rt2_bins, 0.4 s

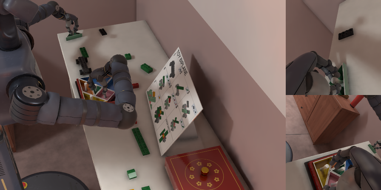R 369 127 131, -1 3 -100, -60 80 3, 46, tips 15 16 124, 24 78 125, 6 78 126, -10 40 65, -21 39 59. L 375 783 45, 0 0 -100, -87 -50 0, 10, tips 15 -32 124, 24 -57 125, 6 -57 125, -10 -40 66, -21 -39 59. Camera 108 -1206 1304, 25 70 -67, 94 -33 1

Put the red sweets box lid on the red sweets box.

0 160 68 166 126 129 60 132 128 128 128 128 128 128 128 128 128 128 128 128 128 128 128 128 128 144 128 128 128 255 128 123 126 127 131 127 128 130 127 128 128 126 128 128 126
